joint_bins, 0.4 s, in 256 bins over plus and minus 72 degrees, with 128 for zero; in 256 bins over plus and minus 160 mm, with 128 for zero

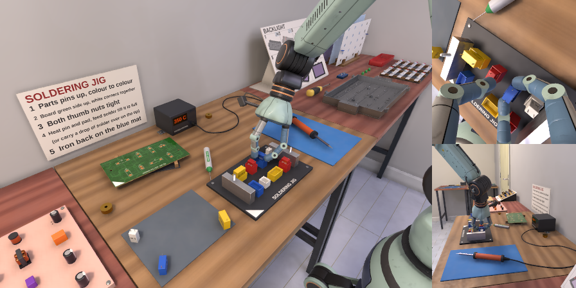R joints 18 8 122 39 53 50, 356 3 872, 2 47 -88, -8 -88 -47, 27, tips 0 -21 146, 19 11 147, -19 11 147. Torso joints 153. Base. Camera 81 491 1269, 55 -62 -56, -76 -65 -2

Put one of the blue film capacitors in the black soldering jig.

128 128 128 128 128 128 50 128 123 129 132 131 127 124 131 128 128 128 128 128
